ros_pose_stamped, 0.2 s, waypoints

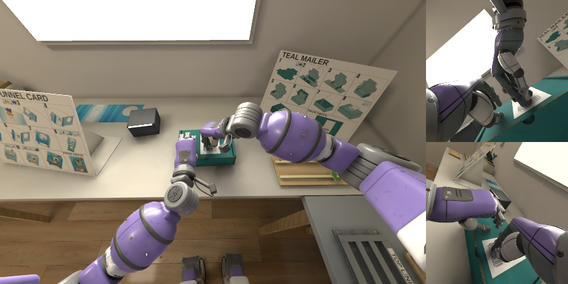R 454 -14 881, -3 4 -100, 71 70 1, 0, tips 15 45 124, 21 53 126, 4 50 125, -12 51 122. L 466 51 888, 71 0 -70, -70 0 -71, 13, tips 15 -34 124, 22 -62 125, 4 -62 125, -13 -63 121. Base. Camera 149 -5 1329, 59 -4 -80, -7 -100 0
right_pose: {position: {x: 0.4544, y: -0.0141, z: 0.8814}, orientation: {x: -0.384, y: -0.923, z: -0.012, w: 0.021}}
right_gripper: {position: 0.0000}
right_thumb: {thumb_x: 0.0145, thumb_y: 0.0449, thumb_z: 0.1239}
right_index: {index_x: 0.0209, index_y: 0.0535, index_z: 0.1255}
right_middle: {middle_x: 0.0040, middle_y: 0.0500, middle_z: 0.1246}
right_ring: {ring_x: -0.0121, ring_y: 0.0514, ring_z: 0.1217}
left_pose: {position: {x: 0.4662, y: 0.0513, z: 0.8878}, orientation: {x: -0.652, y: 0.653, z: -0.274, w: 0.272}}
left_gripper: {position: 0.0127}
left_thumb: {thumb_x: 0.0153, thumb_y: -0.0343, thumb_z: 0.1236}
left_index: {index_x: 0.0216, index_y: -0.0620, index_z: 0.1255}
left_middle: {middle_x: 0.0044, middle_y: -0.0620, middle_z: 0.1248}
left_ring: {ring_x: -0.0125, ring_y: -0.0630, ring_z: 0.1212}
base: {forward: 0.0000, left: 0.0000, turn_left: 0.000}

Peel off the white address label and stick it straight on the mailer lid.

right_pose: {position: {x: 0.4443, y: -0.0140, z: 0.8785}, orientation: {x: -0.385, y: -0.923, z: -0.009, w: 0.024}}
right_thumb: {thumb_x: 0.0155, thumb_y: 0.0489, thumb_z: 0.1219}
right_index: {index_x: 0.0209, index_y: 0.0505, index_z: 0.1240}
right_middle: {middle_x: 0.0040, middle_y: 0.0485, middle_z: 0.1241}
right_ring: {ring_x: -0.0121, ring_y: 0.0513, ring_z: 0.1217}
left_pose: {position: {x: 0.4658, y: 0.0514, z: 0.8819}, orientation: {x: -0.653, y: 0.653, z: -0.272, w: 0.271}}
left_gripper: {position: 0.0335}
left_thumb: {thumb_x: 0.0142, thumb_y: -0.0140, thumb_z: 0.1259}
left_ring: {ring_x: -0.0124, ring_y: -0.0622, ring_z: 0.1219}
base: {forward: 0.0000, left: -0.0002, turn_left: 0.000}
